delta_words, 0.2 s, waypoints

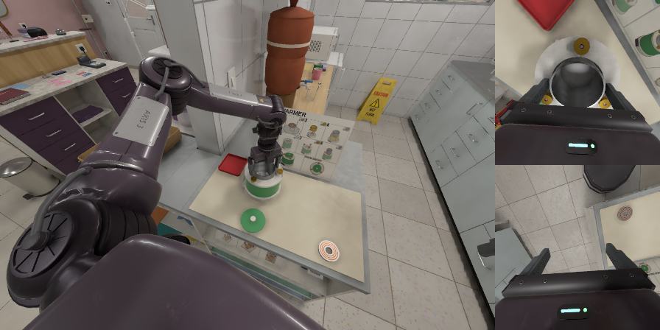R 516 354 61, 0 100 0, -83 0 55, 110. L 69 546 469, 0 100 0, 94 0 34, 110. Base. Head 34 48. Camera 690, 0 74 67, 100 0 0

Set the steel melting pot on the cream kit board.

R right 0 L right 0 tipaway 0 close 19 B500500500
